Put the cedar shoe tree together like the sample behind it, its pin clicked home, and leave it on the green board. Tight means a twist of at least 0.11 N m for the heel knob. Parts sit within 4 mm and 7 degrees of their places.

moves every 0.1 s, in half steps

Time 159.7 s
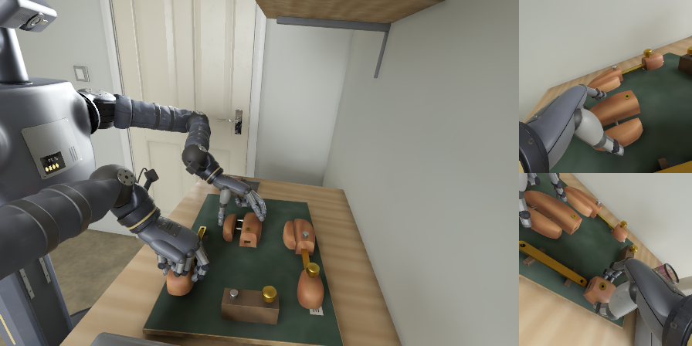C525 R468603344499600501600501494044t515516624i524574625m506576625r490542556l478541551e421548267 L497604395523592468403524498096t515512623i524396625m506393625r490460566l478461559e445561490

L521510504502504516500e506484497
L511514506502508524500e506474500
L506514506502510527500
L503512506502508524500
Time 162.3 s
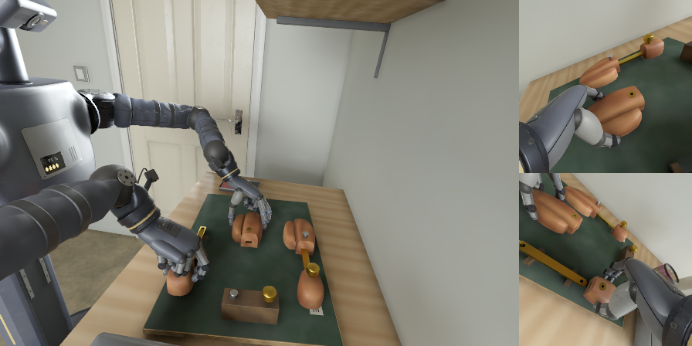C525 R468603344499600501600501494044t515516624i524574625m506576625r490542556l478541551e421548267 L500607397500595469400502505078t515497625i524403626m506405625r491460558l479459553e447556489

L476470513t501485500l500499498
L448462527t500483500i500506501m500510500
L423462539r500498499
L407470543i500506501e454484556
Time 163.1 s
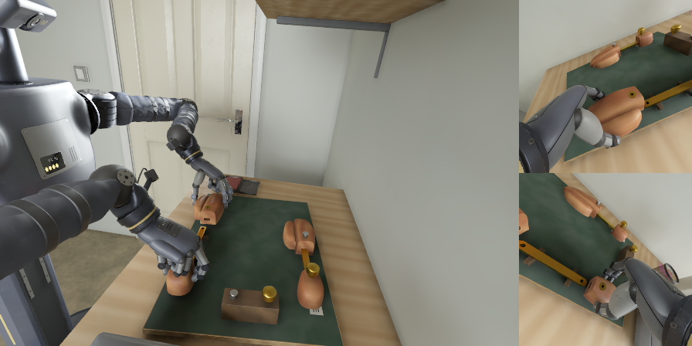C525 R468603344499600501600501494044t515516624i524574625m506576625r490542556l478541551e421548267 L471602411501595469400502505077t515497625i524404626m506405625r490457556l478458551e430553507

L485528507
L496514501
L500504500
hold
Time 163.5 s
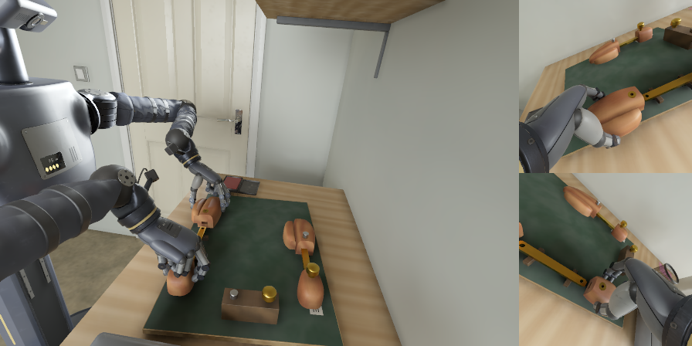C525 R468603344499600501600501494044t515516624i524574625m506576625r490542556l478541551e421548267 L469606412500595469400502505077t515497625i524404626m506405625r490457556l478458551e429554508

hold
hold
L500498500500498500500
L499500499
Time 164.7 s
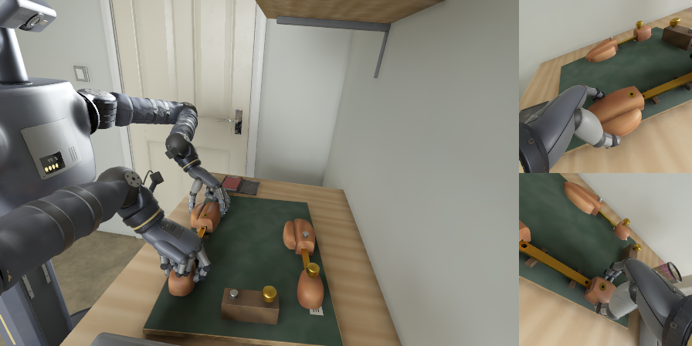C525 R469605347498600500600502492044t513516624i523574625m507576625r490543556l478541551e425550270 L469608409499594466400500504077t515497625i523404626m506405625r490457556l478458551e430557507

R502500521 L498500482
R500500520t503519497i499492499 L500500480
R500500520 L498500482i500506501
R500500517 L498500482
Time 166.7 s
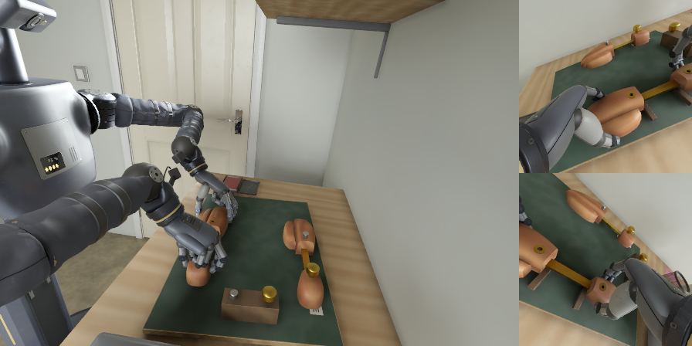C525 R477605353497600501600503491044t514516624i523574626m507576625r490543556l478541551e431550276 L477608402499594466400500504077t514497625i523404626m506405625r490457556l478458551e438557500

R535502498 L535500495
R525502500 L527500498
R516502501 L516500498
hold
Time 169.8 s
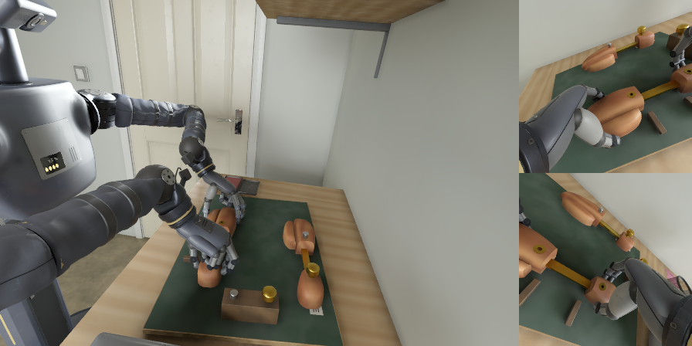C525 R482605352498600502600503491045t515515624i523575625m506576625r490543556l478541551e431550277 L482608402499594466400500503077t515497625i523404626m506405625r490457556l478458551e439557498

R499486501t500498500i500502500m500502500
R499468501t501497500i500503500m500502500
R501456496500504500500t501496500i500504500m500504500 Lt501483500
R507452487500508500500t500496500i500506500m500505500r500498504l500500503
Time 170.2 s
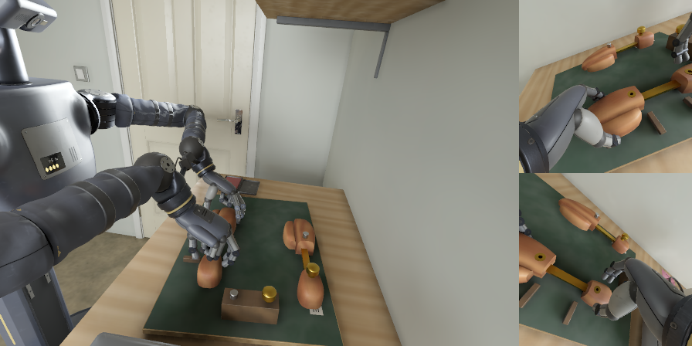C525 R482598352498600502599502490052t515512624i523579625m506580625r490543556l478541551e431547277 L482608402499594466400500503077t516497625i523404626m506405625r490457556l478458551e439557498

R522460466499520499500i500505500m500504500r500499503l500499503
R536472440499536499500r500498507l501498506 Lt500483500
R545482426499544499500r500499504l501499504 Li500507501
R547488423496546499500m500501500l500500503
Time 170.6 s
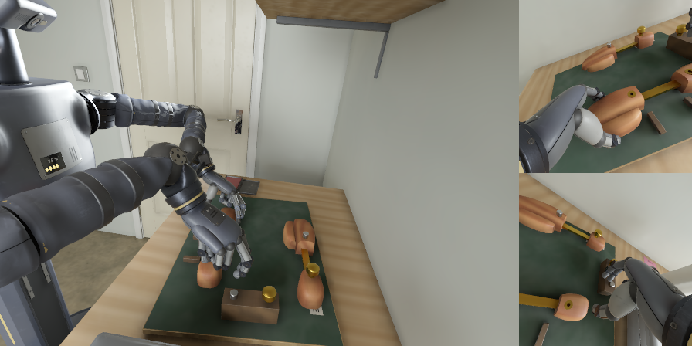C525 R491592339499600502593501463057t515510624i523583625m506583625r490540562l479540557e430544275 L482608402499594466400500503077t515497625i523404626m506405625r490457556l478458551e439557498

R541494439496538499500r500500502l500500502
R527498459499526499500r500500502
R513498479499514499500r500500502 Li500506501
R504498493r500500502l501500501
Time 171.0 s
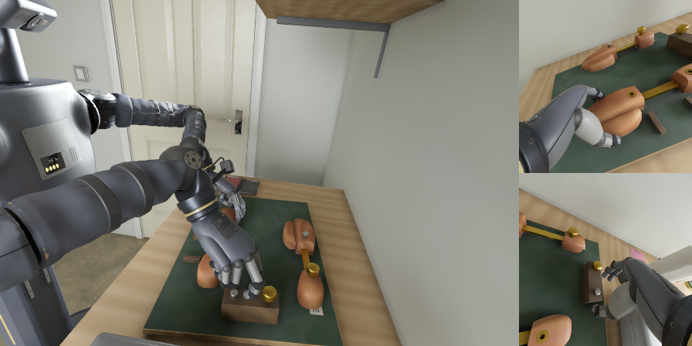C525 R496592330500600500585500448058t515510624i523583625m506583625r490540564l478540558e430544275 L482608402499594466400500503077t515497625i524404626m506405625r490457556l478458551e439557498

Rr500500502
hold
Rt500501500l500499501 Lt499484500
hold
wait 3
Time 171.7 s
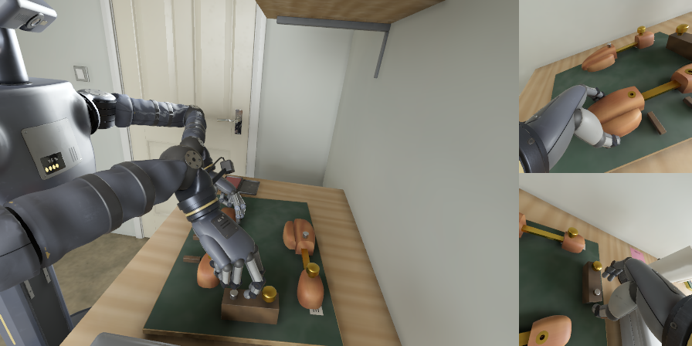C525 R496592331500600500585500448057t515510624i523583625m506583625r490540566l479539560e430544275 L482608402499594466400500503077t515497625i524404626m506405625r490457556l478458551e439557498

Lt501484500
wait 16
R500502500t500503500i500496500m500497500
Rt500505500i500495500m500495500
R500504500t500505500i500495500
R500506500t500504500i500495500m500495500
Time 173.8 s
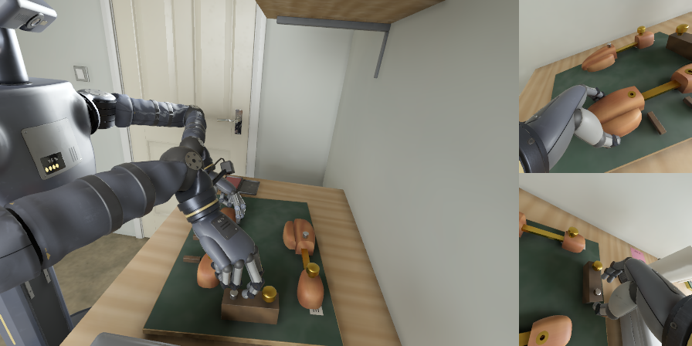C525 R496592331500600500585500448048t515515624i523578625m506579625r490540566l479539560e430544275 L482608402499594466400500503077t515497625i524404626m506405625r490457556l478458551e439557498

R500510500t500504500i500495500m500495500
R500510500t500504500i500496500m500495500
R501510499t500504500i500496500m500495500
R501510499t500504500i500496500m500495500
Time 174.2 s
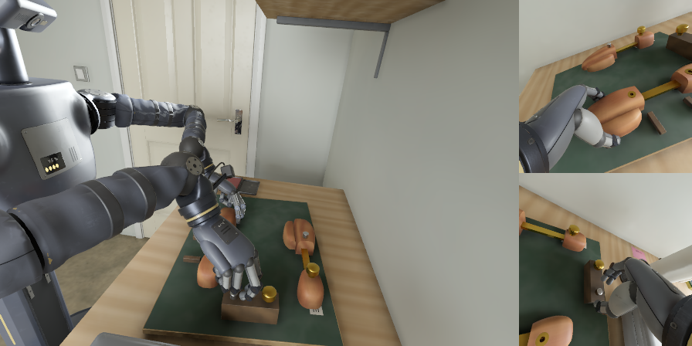C525 R496595331500600500585500448038t515519624i523572625m506572625r490540566l479539560e430545275 L482608402499594466400500503077t515497625i524404626m506405625r490457556l478458551e439557498

R500512500t500504500i500496500m500495500
R500512500t500504500i500496500m500495500
R500510500t500504500i500496500m500495500
R500508500t500505500i500496500m500495500
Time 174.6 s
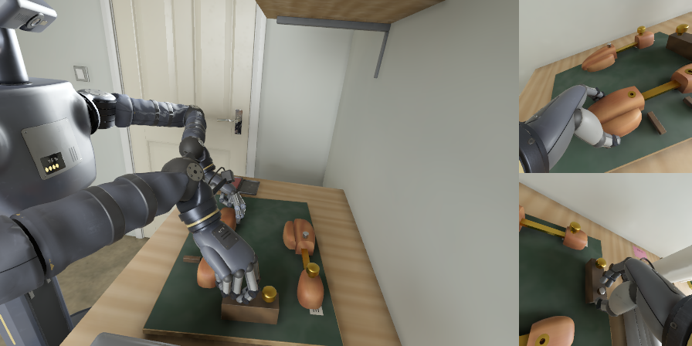C525 R496597330500600500585500448028t515524625i523567625m506566625r490540566l479539560e430546275 L482608402499594466400500503077t515497625i524404626m506405625r490457556l478458551e439557498

R500508500t500505500i500496500m500495500
R501506499t500505500i500496500m500495500
R500504500t500505500i500496500m500495500
R500504500t499505500i500496500m500495500
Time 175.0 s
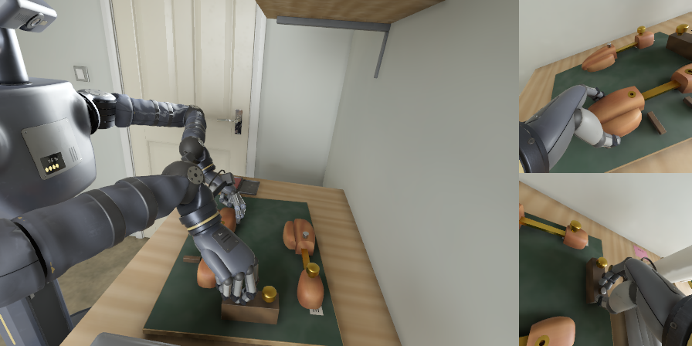C525 R496598330500600500585500448016t516530625i523562625m506560625r490540566l479539560e430547275 L482608402499594466400500503077t515497625i524404626m506405625r490457556l478458551e439557498

Rt499505500i500496500m500495500
Rt500505500i500496500m500495500
Rt500506500i500496500m500497500
Rt500500499i500496500m500500499 Lm500511500
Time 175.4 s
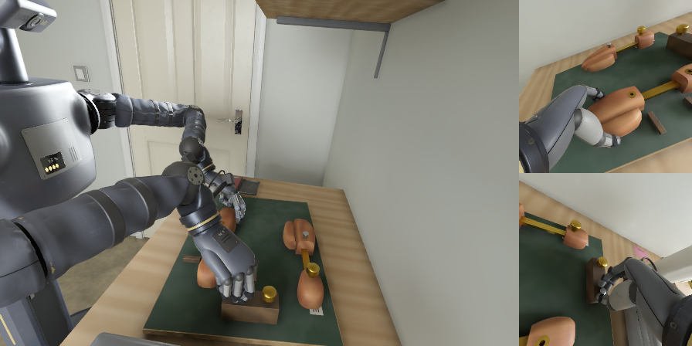C525 R496598330500600500585500448009t515533625i523558625m506557626r490540566l479539560e430547275 L482608402499594466400500503077t515497625i524404626m506405625r490457556l478458551e439557498

Rt500500499i500495500
Ri500495500m500500499
hold
Rt501507498i500499499m500497499r500500499l500500499 Lm500510500
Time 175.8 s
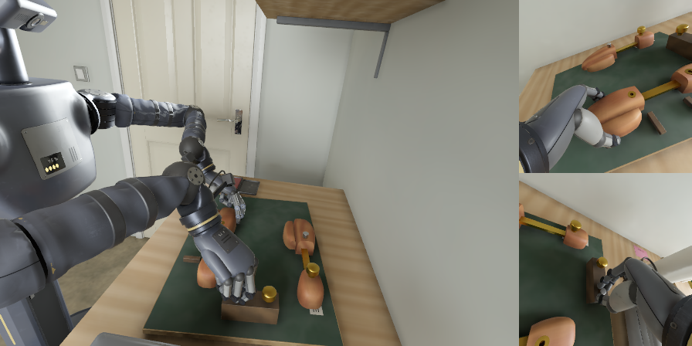C525 R496598330500600500585500448009t515532624i524554626m506558625r490540566l479539560e430547275 L482608402499594466400500503077t515497625i524404626m506405625r490457556l478458551e439557498

R500488500t501513497i499497498m500495498r500500497l501500498
R499472501l501500497
R499454501t501510497i499496498r500500497
R500446503500498500500i499495498m499495498r500500497l501500497
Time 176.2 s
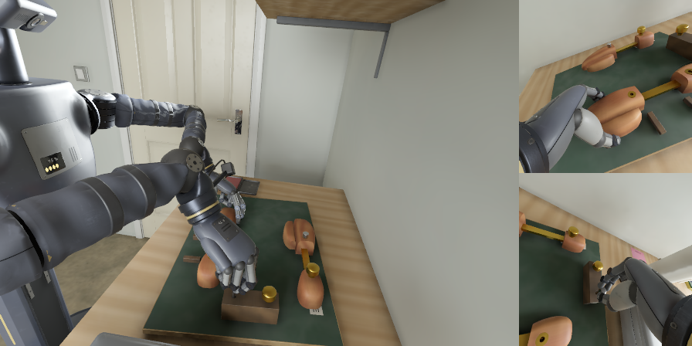C525 R496591331500600500585500448006t515535624i524555625m507557625r490540563l479539557e430544275 L482608402499594466400500503077t515497625i524404626m506405625r490457556l478458551e439557498

R497458517499486501500r500500497
R492478537500470500500r500500497l501501498
R488490555500456500500t500508498r500500497l500500498
R485492567500448500500
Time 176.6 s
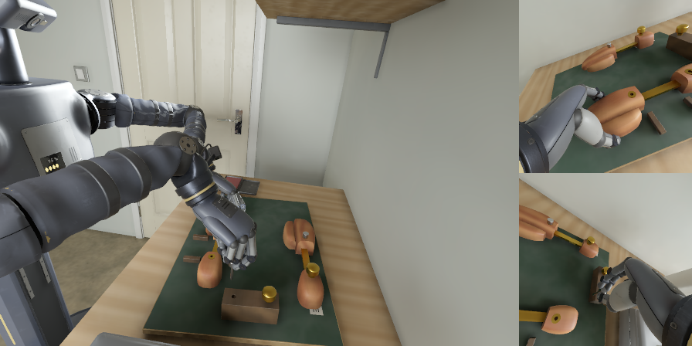C525 R494586340500600499596500472006t515535624i524554625m506557625r491540559l479539554e431541276 L482608402499594466400500503077t515497625i524404626m506405625r490457556l478458551e439557498

R482492572500444500500r500501497l500500498e504494504
R482494572500442500500e504492504
R484494574501440501500t501510497m500494498l500501499
R482494575501442501500t501512496i498495498m500494497r499501499l500501499
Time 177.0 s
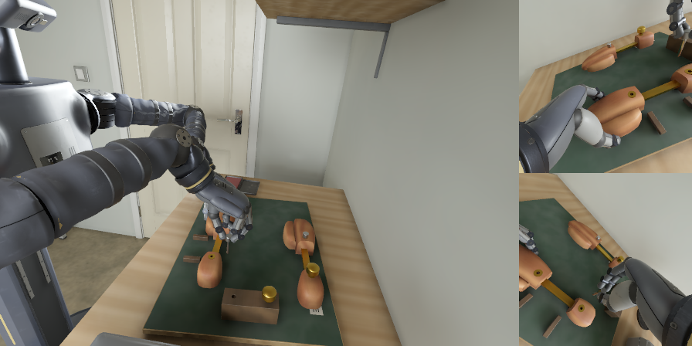C525 R491585356500600499599500516006t515535624i524554625m506557625r491541557l479540552e432540278 L482608402499594466400500503077t515497625i524404626m506405625r490457556l478458551e439557498

R484496574501442499500t501513496i498494498m500493497
R484496574501442499500r499501499l500501499
R482496572501442501500r500502499
R484498571501442501500l500501499
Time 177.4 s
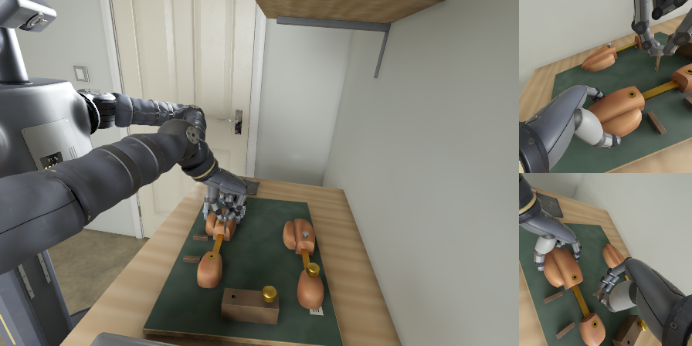C525 R487584371500600499585500553005t515535624i523554625m506557625r490542556l478541551e436541283 L482608402499594466400500503077t515497625i524404626m506405625r490457556l478458551e439557498

R485502569500444500500
R485504567501448499500t500509497i499496498m500495497l500501500
R488506550501460499500
R492508528500474500500m500495498
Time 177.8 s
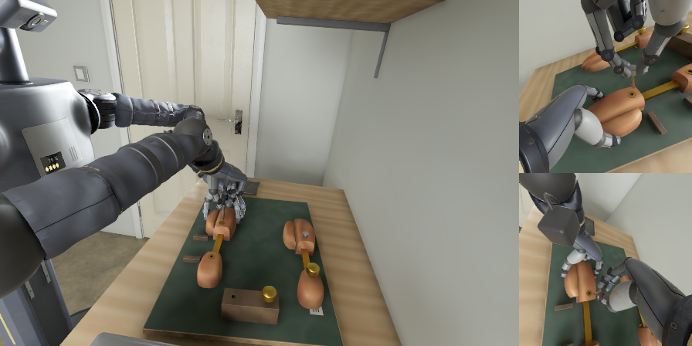C525 R484585385500600500557500582006t515535624i523554625m507557625r490543556l478542551e441543290 L482608402499594466400500503077t515497625i524404626m506405625r490457556l478458551e439557498

R496508513500488500500 Li499507501
R499504504
hold
hold
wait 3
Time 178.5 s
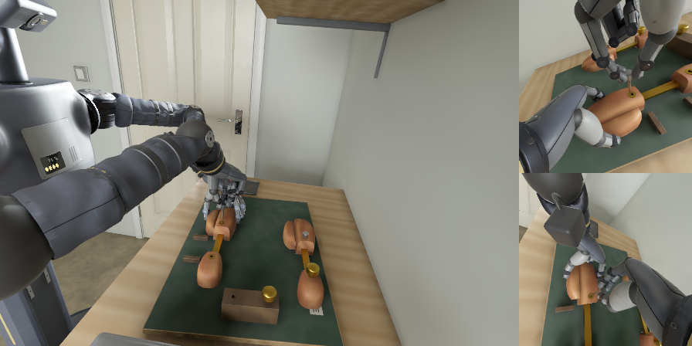C525 R484586387500600500555500584006t515535624i523554625m507558625r490543556l478542551e442544292 L482608402499594466400500503077t515497625i523404626m506405625r490457556l478458551e439557498

R499500499501498499500
R493502496504498490500
R489504494506500486500
R491506497504500490500 L499500499501500501500
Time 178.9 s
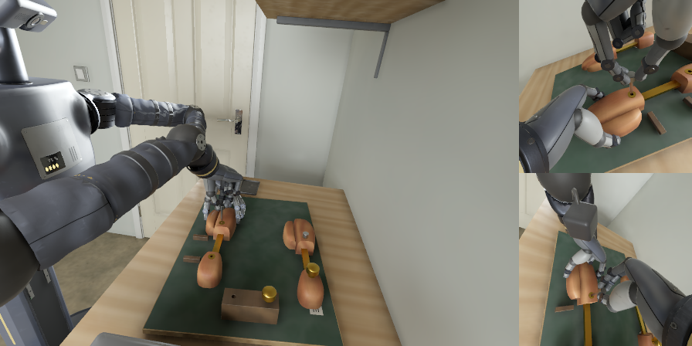C525 R482587386507600502554494584006t515535624i523554625m507558625r490543556l478542551e440545289 L481608402499594466400500503077t515497625i523404626m506405625r490457556l478458551e439557498

R497508500501500496500t501508498i499497499m499494497
R500512500 Li500507501
R500512500
R500510500
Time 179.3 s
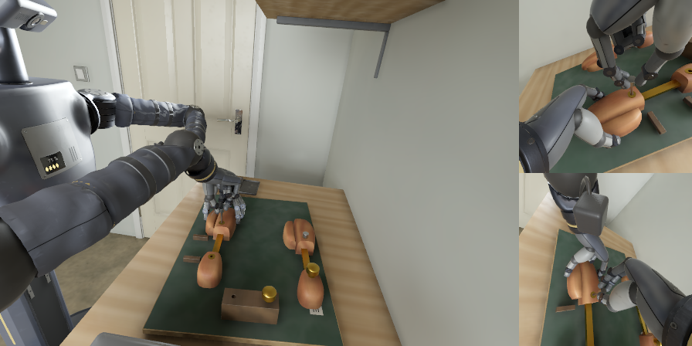C525 R482589386508600503554493584006t515535624i523555625m506557625r490543556l478542551e440547288 L481608402499594467400500503077t515497625i524404626m506405625r490457556l478458551e439557498

R500510500
R500512500
R500512500
R500510500
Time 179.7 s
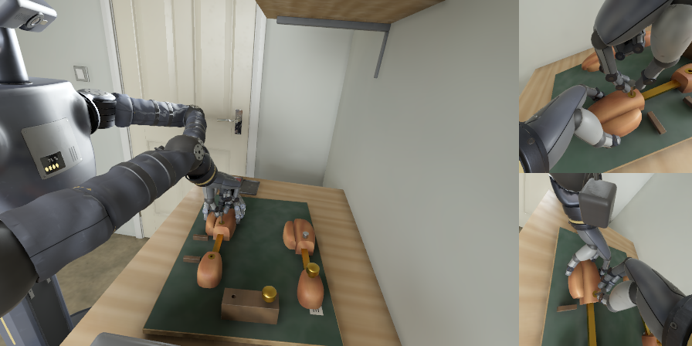C525 R482592386508600503554493584006t515535624i523555625m506557625r490543556l478542551e440548288 L481608402499594467400500503077t515497625i524404626m506405625r490457556l478458551e439557498

R500510500
Rt500509497
Rt500511497i500495499m500493497
Rt500512496i499494498
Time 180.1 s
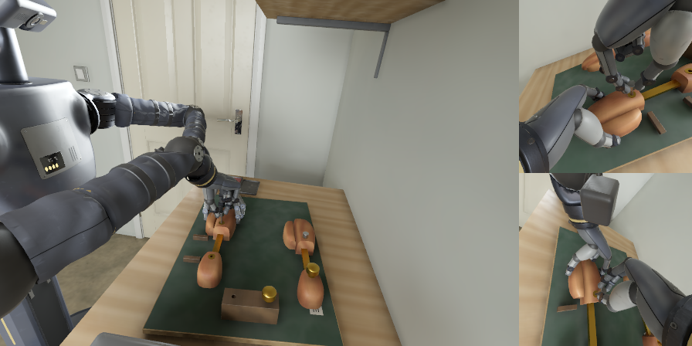C525 R482592386509600503554493584005t515535624i524554625m506557625r490543556l478542551e440548288 L481608402499594467400500503077t515497625i524404626m506405625r490457556l478458551e439557498

Rt500512496
hold
Rt500506498i500498499m500496498
R500500500t500499500i501500500m499500500
R500498500t500498500i500502500m500502500
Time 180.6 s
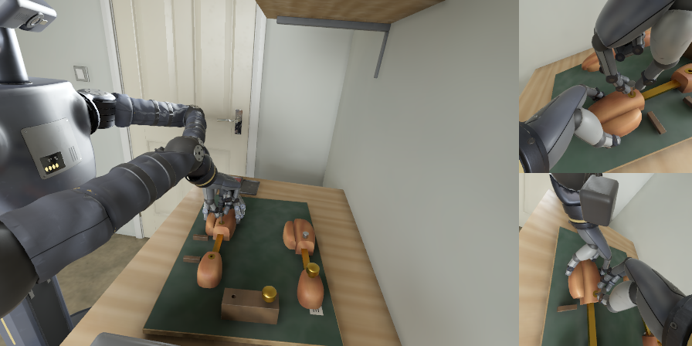C525 R482592386508600503554493584007t515534624i524555625m506558625r490543556l478542551e440548288 L481608402499594467400500503077t515497625i524404626m506405625r490457556l478458551e439557498

R500496500t500497500i500503500m500503500
R499488496497500506500t500497500i500504500m500504500
R497478489496500516500t500492500i500512500m500509500r500498502l500499502
R493480482497500514500t500491500i500514500m500511500r500499504l500499503
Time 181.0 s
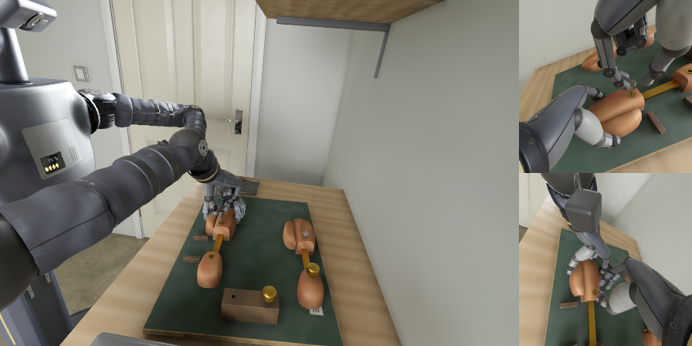C525 R482589384501600501554499584020t515528624i524563625m506565625r490542557l478541552e440546289 L481608402499594467400500503077t515497625i524404626m506405625r490457556l478458551e439557498

R486490475499500507500r500498507l501498506
R487502476l500499504
R493512487r500500504l500500503
R499520499r500500502l500500502
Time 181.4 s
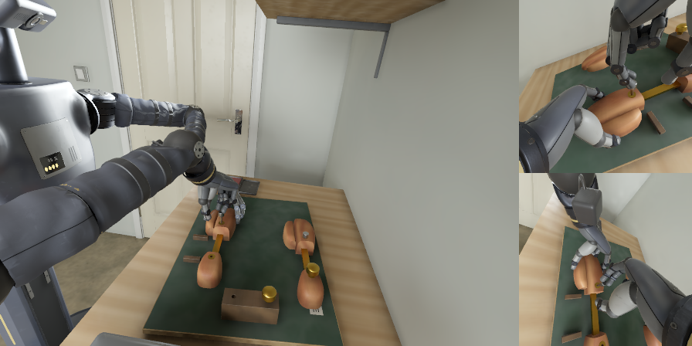C525 R480589381500600501554499584033t515523624i524571625m506571625r490541563l478540557e438546285 L481608402499594467400500503077t515497625i524404626m506405625r490457556l478458551e439557498

R499526501m501501501r500500502
R500530500i500500501
R499532499r500500502l501500501
R499538499r500499501
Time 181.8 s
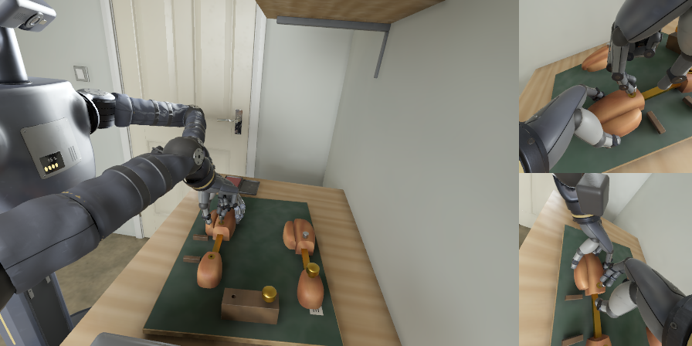C525 R480593381501600501554498584032t515523624i524571626m506569623r490541565l478540558e438548285 L481608402499594467400500503077t515497625i524404626m506405625r490457556l478458551e439557498

R497546497m500504504
R499534499m500505504l500499501
R497522497
Rm500507505
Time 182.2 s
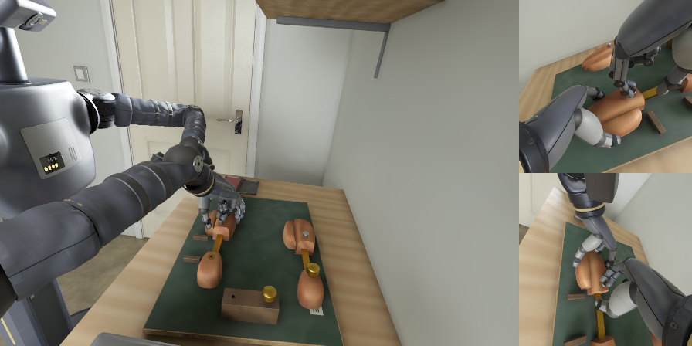C525 R480596381501600502554498584032t515523624i524571626m506568623r490540566l478539560e438550285 L481608402499594467400500503077t515497625i524404626m506405625r490457556l478458551e439557498

R499522496
Rm501508505
Rm501509505
Lm500511500
Rm500510506
Rm500511506 Lt500484499
hold
Rm500512506
Rm500513505
Lt500484500
Rm500514505
hold
Rm501515505
hold
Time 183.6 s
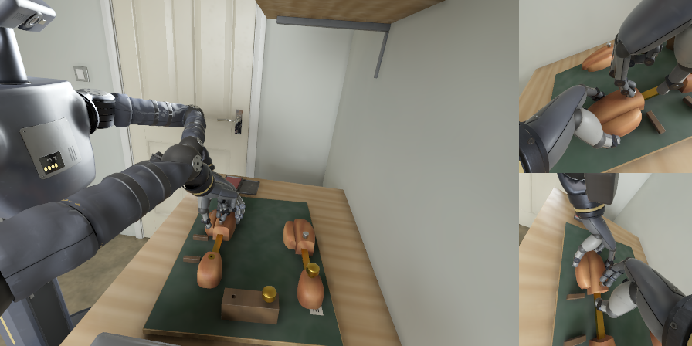C525 R480595381502600502554497584032t515523624i524571626m506569625r490540566l478539560e437550285 L481608402499594467400500503077t515496625i524404626m506405625r490457556l478458551e439557498

Rm501516505
hold
Rm500516505
Rm500517505
hold
hold
Rm500518505
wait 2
Rm500518505
R504518496496502504500t500499500i500501499m500520505
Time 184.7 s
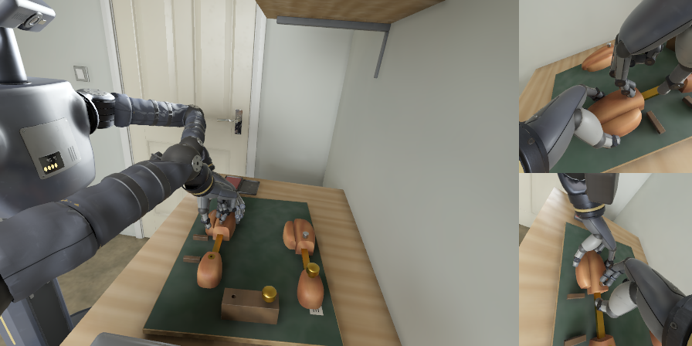C525 R479595381502600502555497584033t515523624i524571626m506571625r490540566l478539560e437550285 L481608402499594467400500503077t515496625i524404626m506405626r490457556l478458551e439557498

R510502487494508506500
R520488472494518506500
R536480449494534506500i500501500e491470486
R546474433494544506500m500490497 Lm500510500
